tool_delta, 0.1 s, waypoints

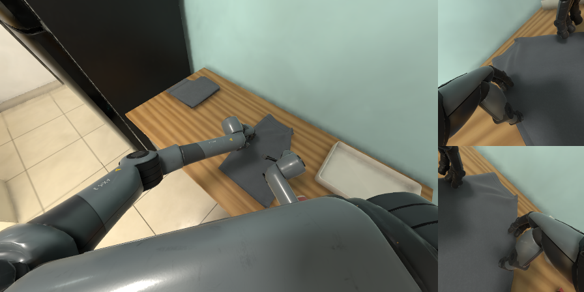R 295 644 296, 1 100 0, 62 -1 79, 64, tips 16 6 123, 27 87 125, 6 87 125, -16 87 121. L 141 649 435, 1 100 1, -74 2 -67, 63, tips 17 -7 124, 27 -86 125, 6 -87 125, -16 -87 121. Base. Head -12 58. Camera 1488, 0 85 53, 100 0 0

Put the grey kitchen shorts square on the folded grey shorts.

R502498514500500502501t500500500i500500500m500500500r500500500 L501498510500500500499t500500500i500500500m500500500r500500500 B501500500 E502500
